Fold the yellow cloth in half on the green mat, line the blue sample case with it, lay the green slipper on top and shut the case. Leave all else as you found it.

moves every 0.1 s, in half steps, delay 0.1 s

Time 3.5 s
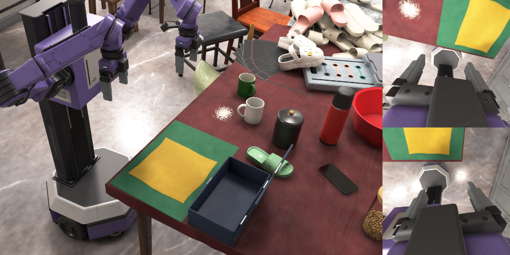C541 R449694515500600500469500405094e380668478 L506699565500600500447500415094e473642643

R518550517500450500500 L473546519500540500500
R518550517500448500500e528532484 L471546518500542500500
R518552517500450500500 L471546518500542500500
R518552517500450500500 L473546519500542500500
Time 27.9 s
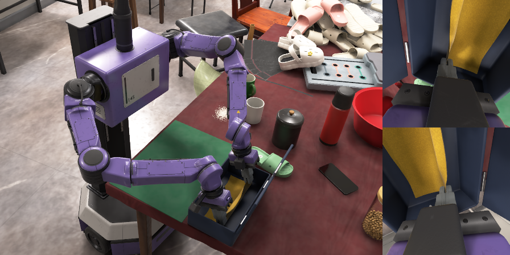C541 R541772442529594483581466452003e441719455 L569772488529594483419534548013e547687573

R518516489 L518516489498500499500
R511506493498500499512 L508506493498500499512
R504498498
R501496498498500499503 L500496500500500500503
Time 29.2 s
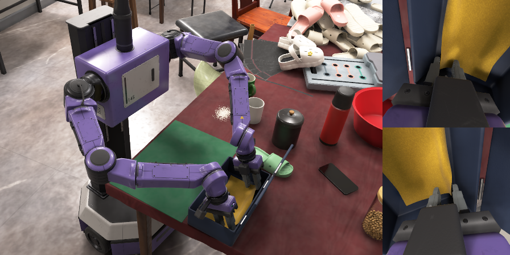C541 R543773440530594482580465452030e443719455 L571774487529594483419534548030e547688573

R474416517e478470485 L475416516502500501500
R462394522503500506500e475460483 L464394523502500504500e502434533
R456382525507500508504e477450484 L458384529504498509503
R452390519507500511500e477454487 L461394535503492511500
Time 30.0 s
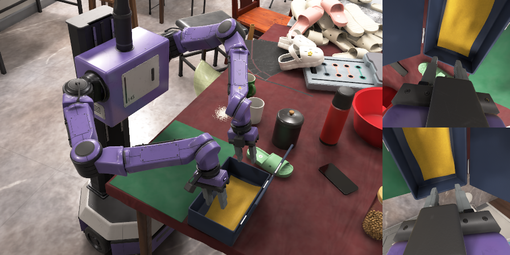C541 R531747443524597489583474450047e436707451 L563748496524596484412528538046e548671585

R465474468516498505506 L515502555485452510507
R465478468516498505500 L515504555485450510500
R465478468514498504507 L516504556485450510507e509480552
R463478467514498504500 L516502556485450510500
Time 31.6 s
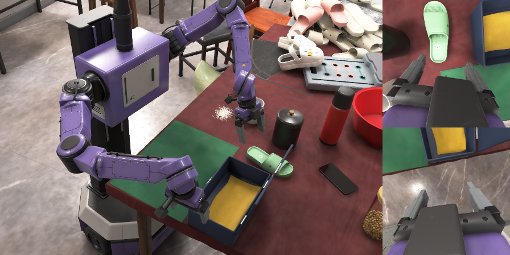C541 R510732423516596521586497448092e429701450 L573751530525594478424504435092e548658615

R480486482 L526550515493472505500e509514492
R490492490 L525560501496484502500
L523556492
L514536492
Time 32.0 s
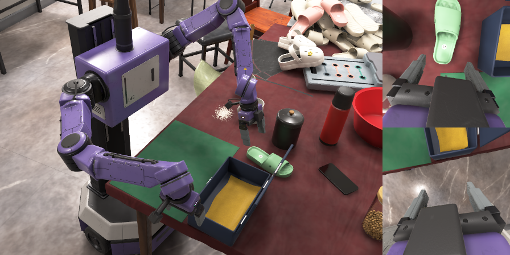C541 R507730421515596525586500448092e430700450 L577759532526594477433500426092e550660613

hold
hold
L500502500
hold
hold
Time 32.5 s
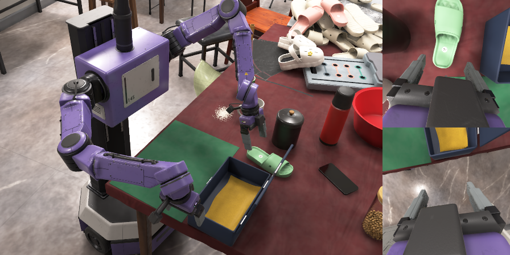C541 R507730421515596525586500448092e430700450 L578761531526594477433501426092e550661611

L507508495
L517518487
L530538476
L541554466500502500500
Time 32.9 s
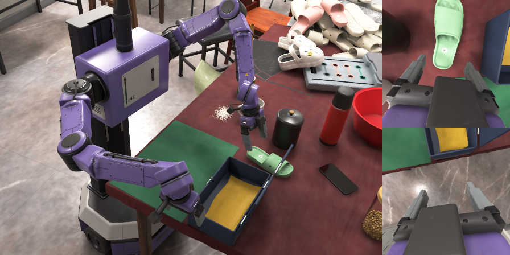C541 R507730421515596525586500448092e430700450 L579763530526594477433501426092e551663609

L541566466e525554457
L536568470500502500495
L526562478
L518550485498502499496
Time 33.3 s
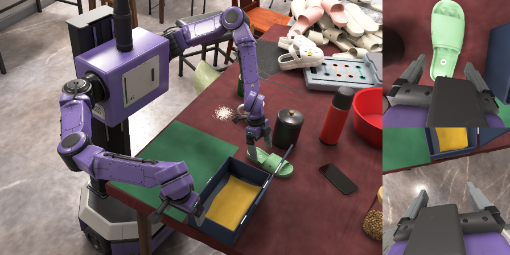C541 R507730420515596525586500448092e430699450 L585773525525594478433500426087e555671602

L510534490
L506522494498500499496
hold
L500504500500500500496
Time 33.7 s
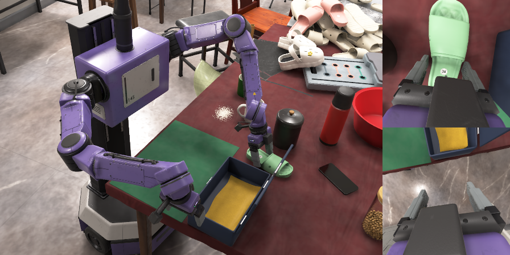C541 R507730421515596525586500448092e430699450 L587778524526594477432500426079e556674600

hold
L500500500500500500496
hold
L500500500500500500496
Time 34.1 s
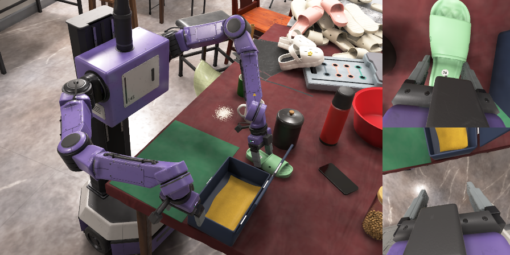C541 R507730421515596525586500448092e430699450 L587778524526594477432500426073e556674599

hold
L500500500500500500496
hold
L500498500
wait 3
L500484500
L500468500
L497436501e494474527
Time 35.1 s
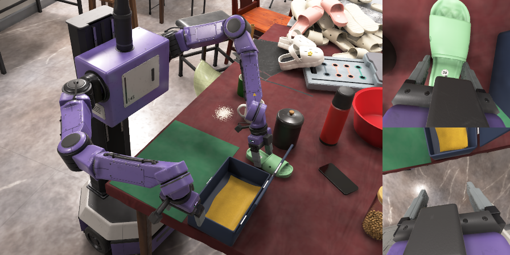C541 R507730421515596525586500448092e430699450 L587777523526594477432500426072e555673600

L493412500500502500500e491464536
L479396497500510500500e487458543
L459398495500520500500e484456544
L432410491500532500500e485460542
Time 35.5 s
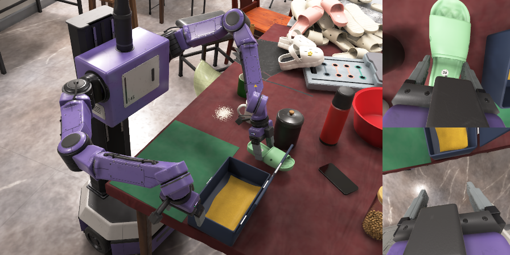C541 R507730421515596525586500448092e430700450 L586765523525594476431500428072e553667606

L411422486500540500500e485468538
L403436481500546500500e490478529
L405446473500550500500e494488518
L420464459500552500500e503504499
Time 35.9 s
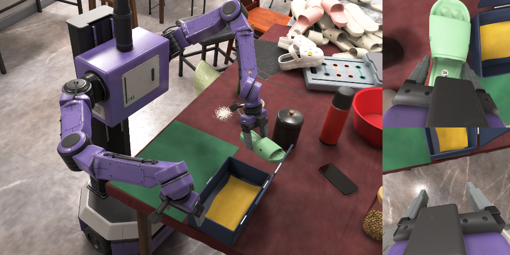C541 R507730421515596525586500448092e430699450 L573752521520594471417501444072e551663611

L437480445502552501500e509518480
L453494434502552501500
L464500426500550500500
L466502423499550502500
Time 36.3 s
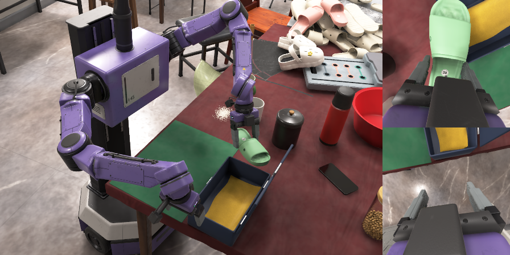C541 R507730421515596525586500448092e430699450 L563749513511594468405501470072e553666607

L467504421497550501500
L467504421497552501500
L469506422498552499500
L469504422498552499500e503554435
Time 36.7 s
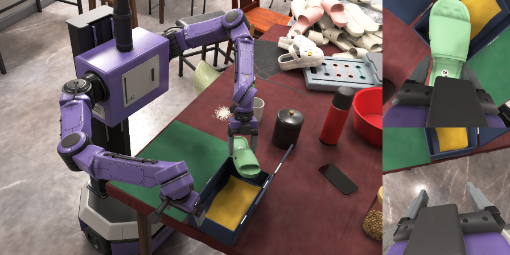C541 R507730421515596525586500448092e430699450 L558750500501594466400500497072e554673598

L469504422500550500500
L468504424500550500500
L469504425500550500500
L468504426498550499500
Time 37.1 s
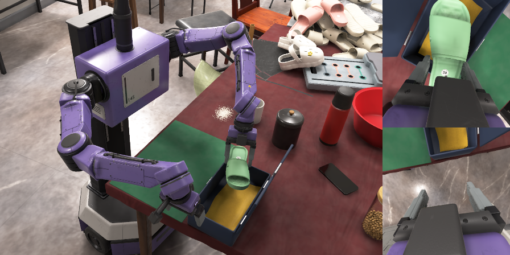C541 R507730421515596525586500448092e430699450 L553750488492594467403500524072e553681586

L471504430498546499500
L476504442497538501500
L482504460499528502500
L488502477
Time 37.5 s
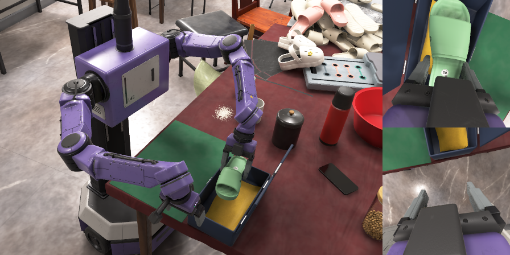C541 R507731420515596525586500448092e430699450 L549751477484594470412500547072e549688576

hold
L498498496498502499500
hold
hold
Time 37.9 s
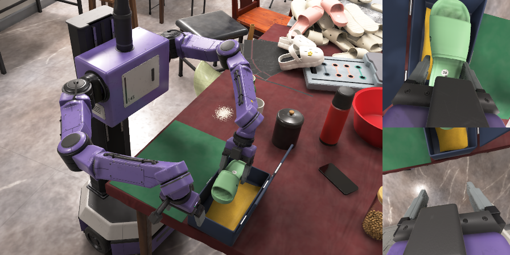C541 R507730421515596525586500448092e430699450 L548751475482594470414500551072e548688575

L502500501
L503506499
L505518499
L510540494
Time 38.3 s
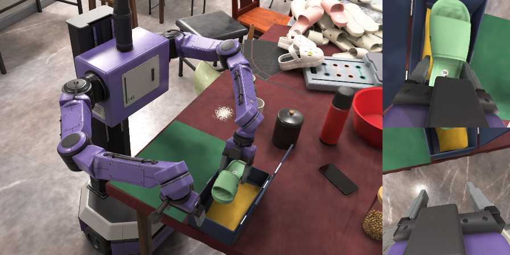C541 R507730421515596525586500448092e430699450 L548752475483594470414501551072e548689574

L514566492500502500500e499548486
L515590490
L514604492
L510598494
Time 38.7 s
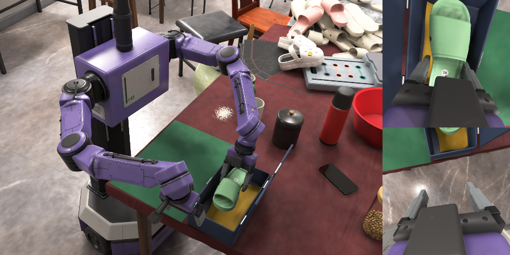C541 R507730421515596525586500448092e430699450 L550764474482594470415500552072e548697572

L506582497
L504558498
L501536498
L500516500500500500511
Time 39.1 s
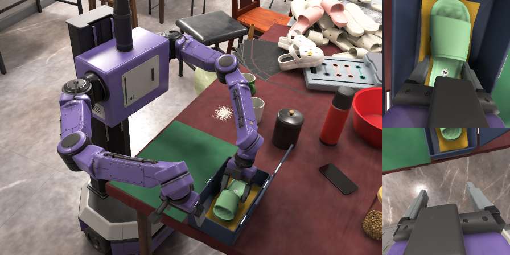C541 R507730420515596525586500448092e430699450 L551775473482594470415501552072e546703570

hold
L500498500500500500514
L500496500
hold
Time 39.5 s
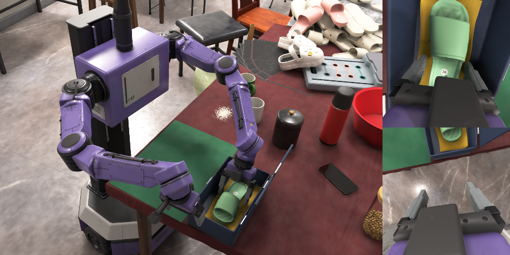C541 R507730421515596525586500448092e430699450 L551776473482594470415501552088e546703570

hold
hold
L500486500
L500470500
L499440502
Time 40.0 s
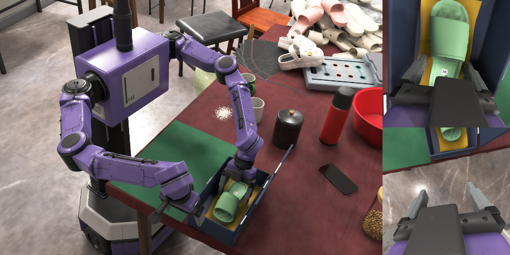C541 R507730421515596525586500448092e430699450 L551775473482594470415501552088e546702570

L497412505
R505498503 L493388512e514442524
R516494509497500498497 L494378522
R542486524491502492500 L503390543
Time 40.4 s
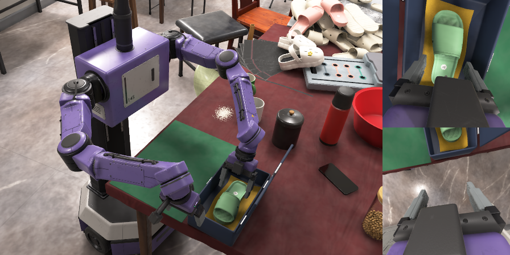C541 R507730421515596525586500448090e430699450 L550761474483594470415501552088e548694573

R569476540482502487494 L516410565503500499500
R597466556475504483500e527496506 L531432587
R617460565470504480495e540496511 L540448599503500499503
R626456570468506479500e551492516 L547456608504500500500
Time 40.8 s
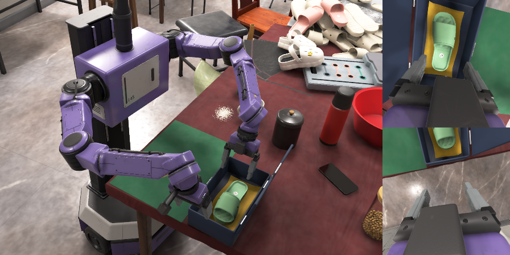C541 R518727426522596516585490448078e434698451 L553747484483594471415501552089e554684585

R629456572466506478494e562488520 L547460610
R629452572465506477500e567482525 L549460611504500500500
R631452573466506476495e568480530 L547460610
R631452573466506476500e576478537 L549460611504500498500
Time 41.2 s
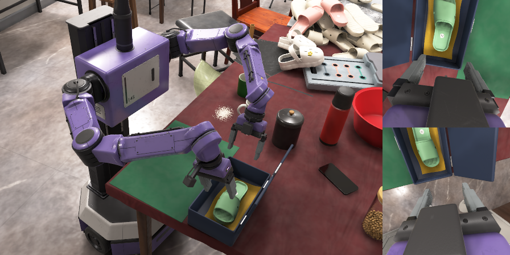C541 R538720438532595498581471449067e444696454 L560740500484595472414501552091e558680601

R630452575467506477494e578476545 L549460611505500499503
R627452573466506478500e585476553 L548462609
R618456568468506479500e578476557 L544464604
R598462554473504482500e567480552 L536472585503500499500
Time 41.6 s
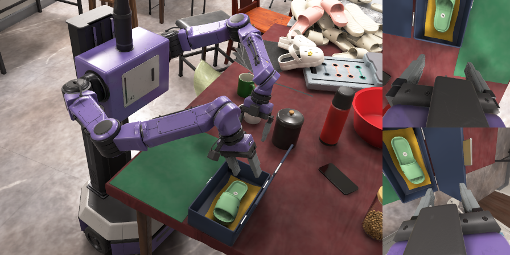C541 R558713449543588480575453453061e457692462 L567734517485595473414501552094e560678616

R572472539480504486500 L526480563
R541482521 L516488537
hold
R506498501
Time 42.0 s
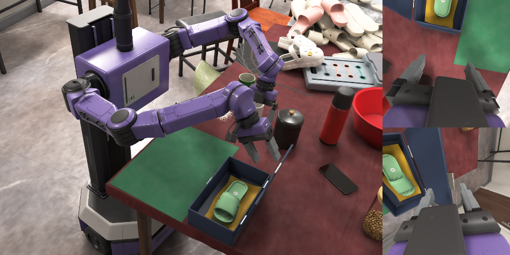C541 R569708456549582471570443457061e463690468 L571731527485595474414501552094e559678623

R501500498498500499500
R500500500
hold
hold
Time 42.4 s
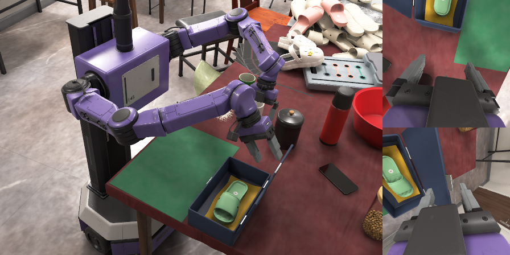C541 R569708456549582470570443457061e463690468 L572730528485595474414500552094e559678623

R507512495500500500495
R515524490500500500487
R529544482
R534556478500500500477
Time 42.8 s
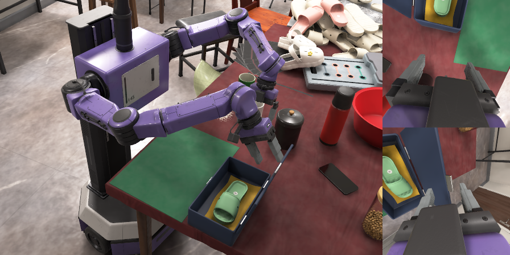C541 R571711455549582470570443457061e464691469 L572730528485595474414500552094e559678623

R522556485
R501544498500500500468e492526491
R467526520499500497500e467522465
R440514537498500499495e441518450
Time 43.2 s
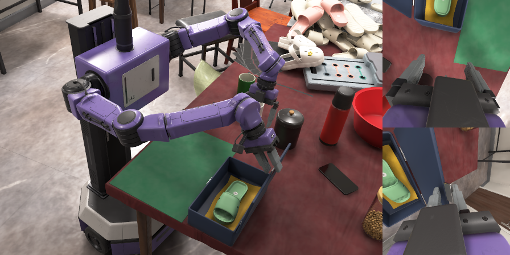C541 R573718454550581470569442458030e464694468 L572730528485595474414500552094e559678623

R418510550499500497500e424508440
R407508557498500496500e420506442
R400510562496500495500e414506446
R397516563495500493500e419510453
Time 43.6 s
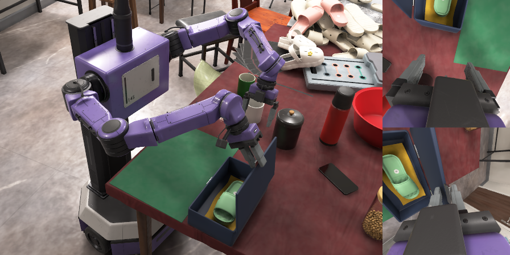C541 R560719462552579468568439458025e453696459 L572731528485595474414500552094e559678623

R398528561495500493500e422514460
R403544560495500493503
R411562555495500493500
R417576552495500493500
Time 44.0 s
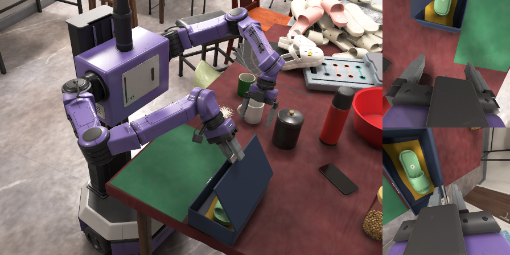C541 R545725471555576466565435460028e440698453 L572730528485595474414500552094e560678623

R427586546497500494500e446538481
R435590541497500494504
R446594534499500497500
R457592526500500500505
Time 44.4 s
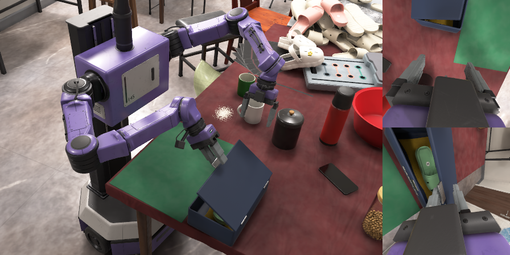C541 R534738477558573464562432462032e433704450 L572730528485595474414500552094e560678623

R470586520503500506500e488532497
R481578512505500507504e495534501
R489566507506500510500 Le500504500
R493550505506500510494
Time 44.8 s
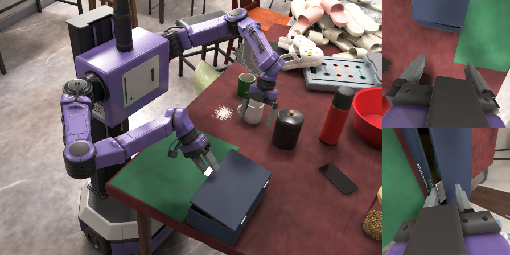C541 R530751480556575466564434460041e431709450 L572730528485595474414500552094e559678623

R490538506507500511500
R488524509507500511495
R484518512509500512500
R482514511506500513500
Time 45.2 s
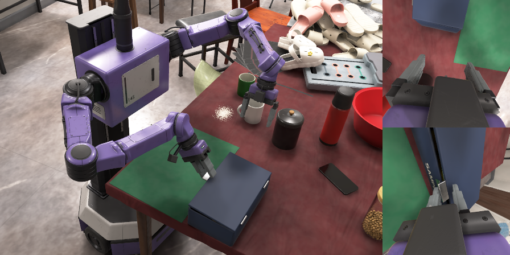C541 R529756481551580469568440458030e431711450 L572730528485595474414500552094e559678623

R486516508506500510500
R490522506
R496526502502500504500
R497530501
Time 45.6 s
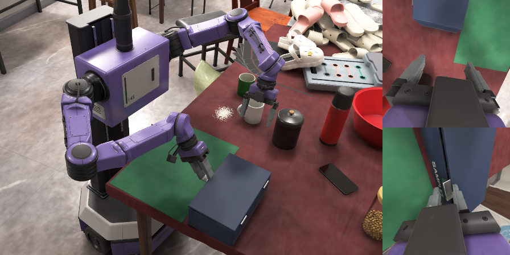C541 R527759482548583470570444457030e431711450 L572730528485595474414500552094e559678623

R497528501
R500530500
R501520498
hold
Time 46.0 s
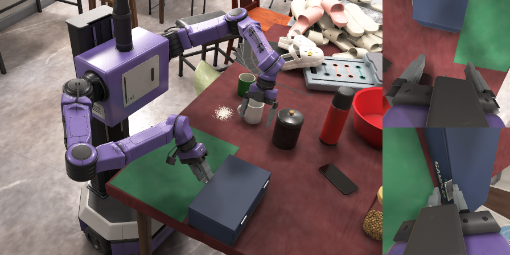C541 R526761482549582470570443457031e431711450 L571730528485595474414501552094e560678623

L502502497502500501500
hold
L502502497
hold
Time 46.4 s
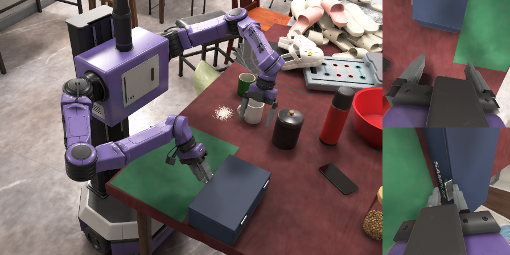C541 R526761482549582470570442457031e431712450 L571730528485596475414500552094e560678623

R501514498
R500504500
R494486503504500505508
R486458508
R476424514505500507530e493464496
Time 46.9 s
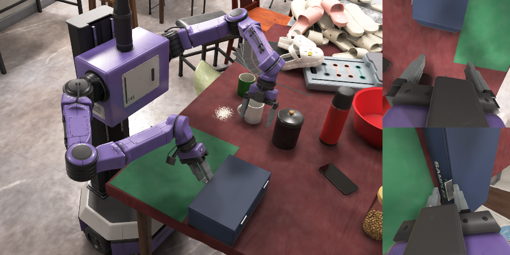C541 R526760482548583471571444456039e431710450 L572731527485596475414500552094e559678623

R471392518506500510500
R471378518511500518525
R475370516513500521500e513424505
R481380512514500524506
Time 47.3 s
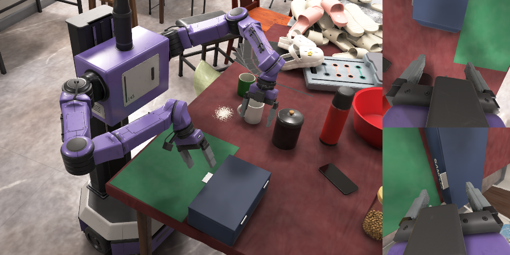C541 R522742485542587474574451454088e431701450 L572730527485596475414500552094e560678623

R487402511511498520500
R491434508508498514500
R495464504
L500500500
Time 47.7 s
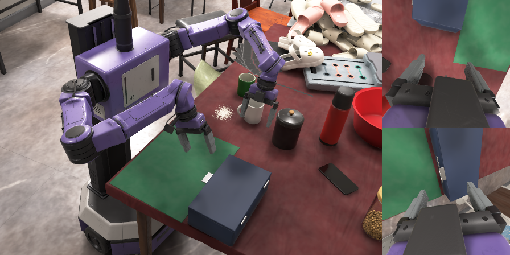C541 R520729486534592479578460452094e433693451 L572730528485596475414500552094e560678623

hold
hold
hold
hold
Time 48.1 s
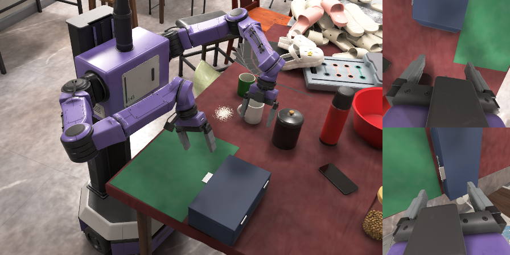C541 R520729486533592480579461452094e433692451 L572730528485596475414500552094e560678623

hold
hold
hold
hold
